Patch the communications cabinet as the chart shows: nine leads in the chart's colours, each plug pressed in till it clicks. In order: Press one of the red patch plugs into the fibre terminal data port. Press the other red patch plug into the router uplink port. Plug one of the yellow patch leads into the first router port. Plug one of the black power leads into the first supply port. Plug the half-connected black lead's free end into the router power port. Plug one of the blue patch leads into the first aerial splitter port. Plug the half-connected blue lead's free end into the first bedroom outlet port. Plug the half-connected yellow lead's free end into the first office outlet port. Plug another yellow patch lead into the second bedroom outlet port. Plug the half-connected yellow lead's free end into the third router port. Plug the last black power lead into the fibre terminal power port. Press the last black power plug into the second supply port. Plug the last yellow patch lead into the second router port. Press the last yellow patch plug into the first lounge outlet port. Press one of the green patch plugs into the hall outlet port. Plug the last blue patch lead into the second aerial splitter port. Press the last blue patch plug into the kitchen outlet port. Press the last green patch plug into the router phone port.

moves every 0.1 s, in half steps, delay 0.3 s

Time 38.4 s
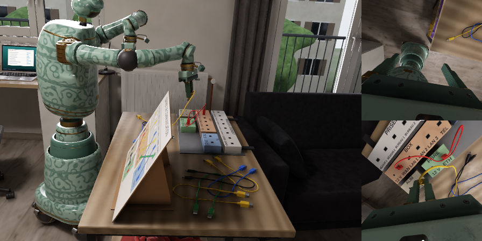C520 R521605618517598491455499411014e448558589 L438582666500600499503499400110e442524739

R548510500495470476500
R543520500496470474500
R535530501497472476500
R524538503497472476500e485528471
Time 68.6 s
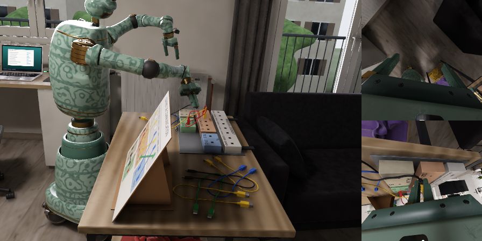C520 R529624644534569436589500546009e467574623 L492583767521597515559500420110e424533803

R490478501525526507500
R490476501525526507500
R489476499527526506500
R489478499525526504500
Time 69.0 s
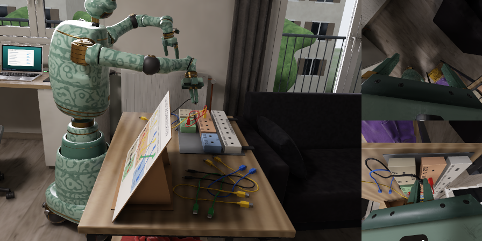C520 R526619645514583447597499525009e468568622 L492582767521597515559500420110e424533803

R489478499527526503500
R489478499527526503500
R487478501527526500500
R487478498526526499500
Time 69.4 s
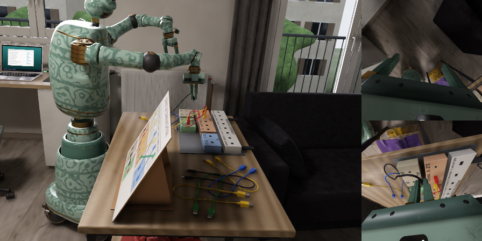C520 R524615645503592461600500508009e469565618 L492582767521597515559500420110e424533803

R487478498526526499500
R486478496526526496500
R485480495527526495500
R483482493526526493500
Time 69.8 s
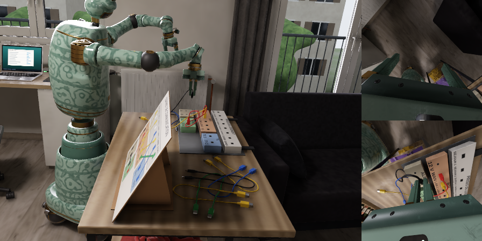C520 R522610645498598482599500485009e468562607 L492582767521597515559500420110e424533803

R483486493526526493500
R485490492525526492500
R484494490525526492500
R482498489525526489500
